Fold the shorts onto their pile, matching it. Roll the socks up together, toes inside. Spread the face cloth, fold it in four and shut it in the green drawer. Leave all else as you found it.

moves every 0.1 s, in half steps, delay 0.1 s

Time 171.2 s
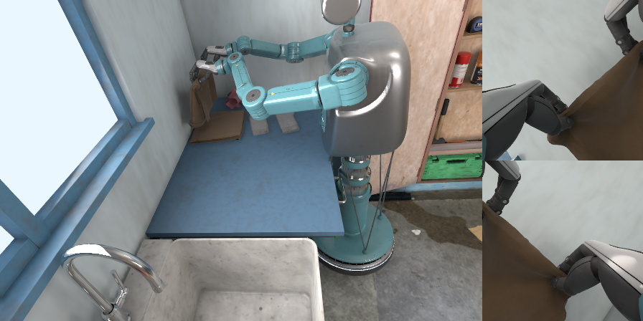C538 R435618607429571507430429506002t517533625i522551626m504549626e550627625 L429618562431571514569571486002t515467624i521450626m504450626e497618482

E490493
E469475
E447458
E441453
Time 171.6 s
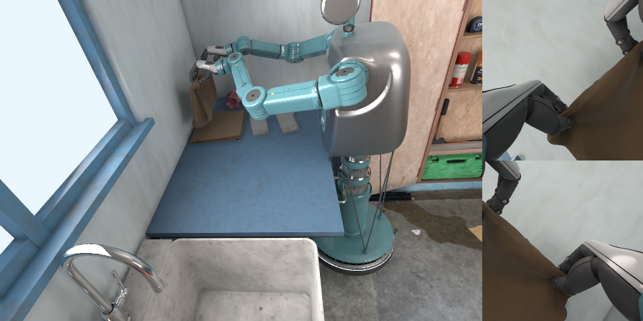C538 R435618607429571507430429506002t517533625i522551626m504549626e550627625 L429618562431571514569571486002t515467624i521450626m504450626e497618482

E456465
hold
hold
hold
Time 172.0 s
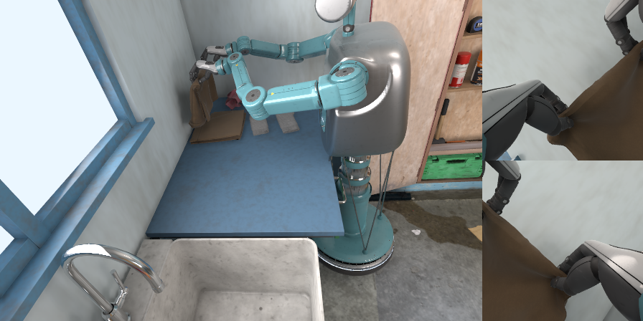C538 R435618607430571507430429506002t517533625i522551626m504549626e550627625 L429618562431571514569571486002t515467624i521450626m504450626e497618482

hold
hold
hold
hold
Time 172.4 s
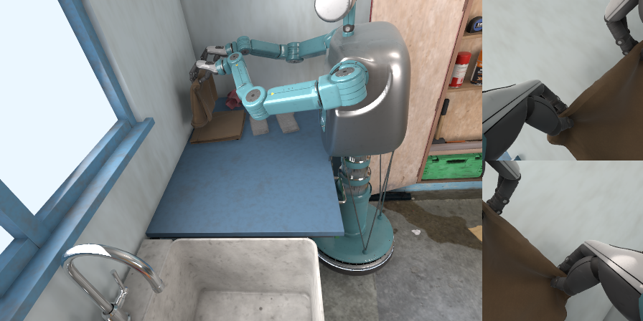C538 R435618607430571507430429506002t517533625i522551626m504549626e550627625 L429618562431571514569571486002t515467624i521450626m504450626e497618482

hold
hold
hold
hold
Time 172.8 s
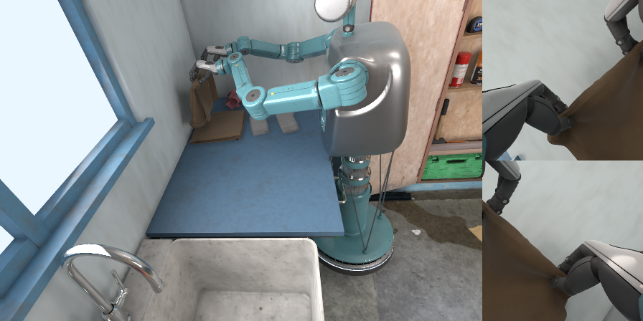C538 R435618607429571507430429506002t517533625i522551626m504549626e550627625 L429618562431571514569571486002t515467624i521450626m504450626e497618482

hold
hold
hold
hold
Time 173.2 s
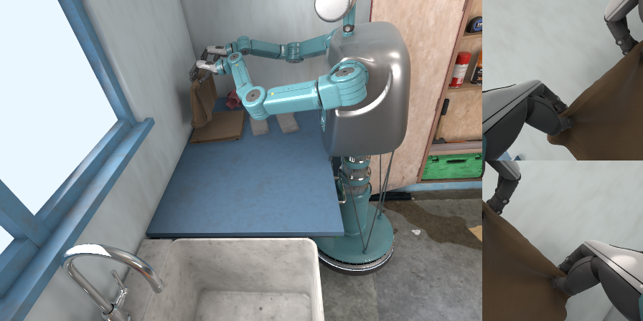C538 R435618607430571507430429506002t517533625i522551626m504549626e550627625 L429618562431571514569571486002t515467624i521450626m504450626e497618482

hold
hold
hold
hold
